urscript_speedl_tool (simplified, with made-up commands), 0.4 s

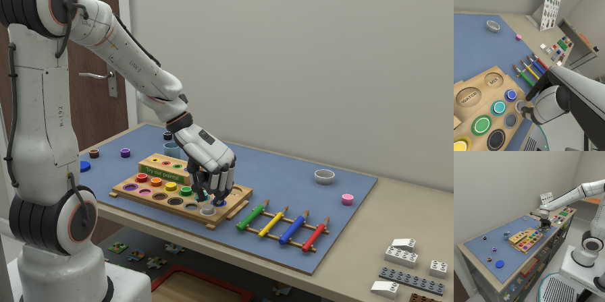R -40 605 1086, -9 100 2, 96 9 -28, 7, tips 22 46 177, 22 87 178, 9 62 105, -14 57 94, -30 55 84. Base. Camera 677, 0 41 91, 100 -1 0

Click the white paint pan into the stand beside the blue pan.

speedl(in_tool([0.002, 0.000, 0.009, 0.00, 0.00, 0.00]), a=5)
rq_move(255)
set_thumb([0.001, 0.013, 0.000])
set_index([0.002, -0.014, 0.000])
set_middle([0.000, 0.000, 0.000])
set_ring([0.000, 0.000, 0.000])
set_little([0.000, 0.000, 0.000])
set_base([0.000, 0.000, 0.000])
